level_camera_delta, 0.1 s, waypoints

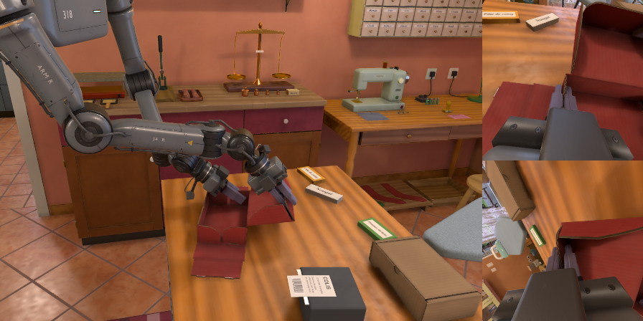R 142 514 868, 65 76 -5, -76 65 5, 12. L 13 592 1016, 81 58 -6, -7 -1 -100, 6. Base. Camera 624, 1 42 91, 100 -2 0

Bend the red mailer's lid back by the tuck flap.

R498502499500500500499 L499500500500501501497 B500500500
